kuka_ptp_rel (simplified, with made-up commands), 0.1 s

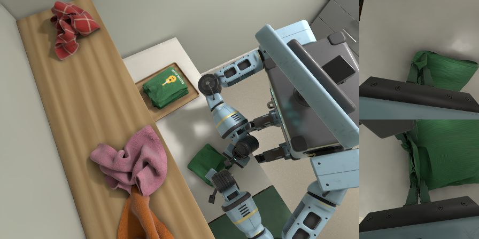R joints 96 -4 -98 108 -129 86 72, 313 133 24, 20 18 -96, 68 -74 0, 7. L joints 85 51 -76 122 -110 88 110, 395 204 24, -5 -6 -100, 67 -74 2, 10. Torso joints 391. Base. Camera 580 236 1044, -6 -34 -94, -99 15 0

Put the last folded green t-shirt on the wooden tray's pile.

R: PTP_REL {A1 0.86, A2 -0.02, A3 0.86, A4 1.08, A5 0.40, A6 1.48, A7 0.89}
R: GRIP(4.1)
L: PTP_REL {A1 0.88, A2 -0.04, A3 0.76, A4 0.85, A5 0.98, A6 1.18, A7 0.65}
L: GRIP(1.9)
